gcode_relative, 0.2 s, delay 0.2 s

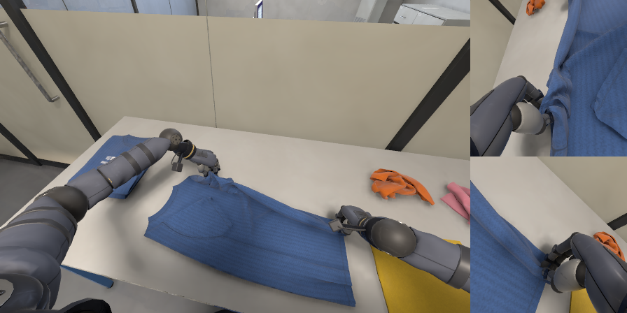R 463 -255 861, 0 0 -100, 100 1 0, 0, tips 15 46 121, 21 58 126, 4 56 125, -12 51 122, -28 53 109. L 579 217 867, 1 0 -100, -37 93 0, 0, tips 14 -45 123, 16 -59 126, 3 -56 126, -13 -49 122, -28 -51 110. Base. Head 12 45. Camera 135 18 1456, 69 15 -71, 21 -98 0

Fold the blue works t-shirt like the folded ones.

T1 G91 G1 X-7.3 Y-0.8 Z0.4
T2 G91 G1 X-11.2 Y0.0 Z-0.3 A-0.1 B0.0 C0.9 S0.0
